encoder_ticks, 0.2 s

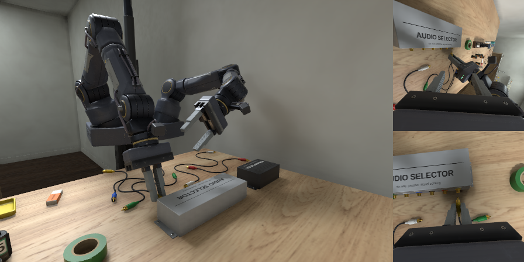R joints -15 63 -20 77 -2 21 -3, 651 -138 826, 37 6 -93, 16 -99 0, 11. L joints 21 71 52 70 -22 43 21, 624 -24 949, 13 -80 -59, 10 -58 81, 65. Torso joints 541. Camera 1075 -301 1061, -83 53 -17, 54 84 0
1879,2769,1821,2920,2030,2287,2011,11,2289,2856,2640,2840,1798,2538,2286,65,541

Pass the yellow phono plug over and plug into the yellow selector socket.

1881,2777,1821,2900,2031,2297,2013,0,2289,2856,2640,2840,1798,2538,2286,65,541
